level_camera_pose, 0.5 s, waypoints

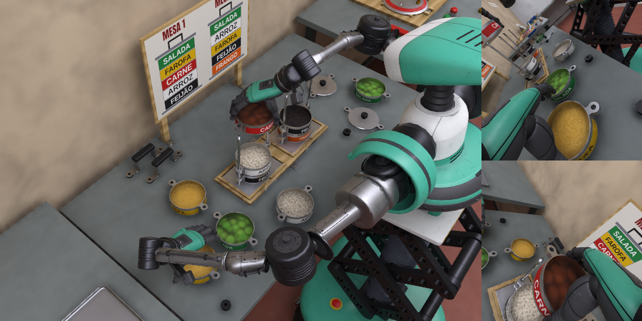R 43 946 950, -10 99 -1, -99 -10 8, 96, tips 15 -11 122, 21 110 120, 4 108 125, -13 106 122, -28 104 102. L -113 1146 619, 6 100 7, -65 9 -76, 96, tips 15 31 112, 21 -124 112, 4 -125 113, -13 -125 110, -29 -119 90. Base. Camera 1201, 0 76 65, 100 0 0
R511736487490599499401490508096t500500500i500500500m500500500r500500500l500500500 L472786405506600507435509424096t500500500i500500500m500500500r500500500l500500500 B500500500

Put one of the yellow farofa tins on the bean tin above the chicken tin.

R511739487490599500401490508091t497508501i499494502m501490501r502493502l500501500 L472790405506600507435509424096t500501500i500499500r500500501l500499499
